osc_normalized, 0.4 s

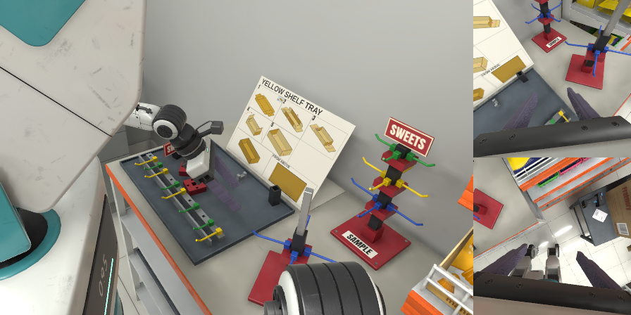R 334 -133 276, 0 0 -100, -17 -98 0, 128. L 373 419 153, 57 -8 -82, -14 -99 0, 78. Base. Camera 239 -262 763, 16 80 -58, 99 -17 4

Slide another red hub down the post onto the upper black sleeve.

[0.000, 0.000, 0.000, 0.000, 0.000, 0.000, -1.00, -0.311, 0.608, -0.257, -0.004, 0.002, 0.422, -0.22, 0.000, 0.000, 0.000]
